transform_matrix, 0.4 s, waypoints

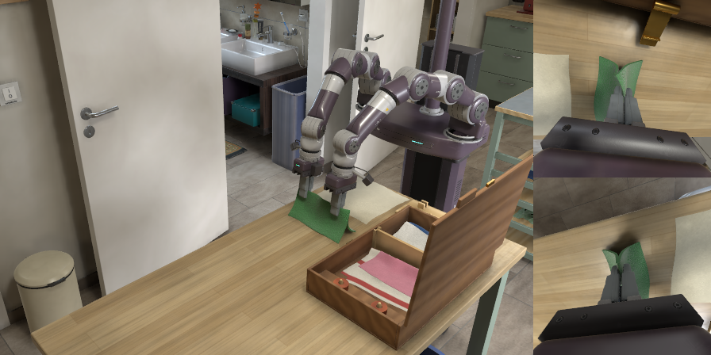R 587 -71 81, 11 0 -99, -99 8 -11, 8. L 599 68 80, 12 0 -99, 99 -7 12, 5. Base. Camera 1748 907 953, -62 -62 -47, -71 71 0
right matrix: -0.076 -0.991 0.113 0.587 -0.997 0.076 -0.005 -0.071 -0.004 -0.113 -0.994 0.081; gripper: 0.008
left matrix: 0.067 0.991 0.116 0.599 0.998 -0.068 0.001 0.068 0.009 0.116 -0.993 0.080; gripper: 0.005
base: 0.000 0.000 0.000

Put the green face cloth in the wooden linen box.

right matrix: -0.050 -0.929 0.367 0.542 -0.999 0.047 -0.016 0.000 -0.003 -0.367 -0.930 0.183
left matrix: 0.045 0.927 0.372 0.549 0.999 -0.045 -0.007 0.139 0.010 0.372 -0.928 0.183; gripper: 0.004
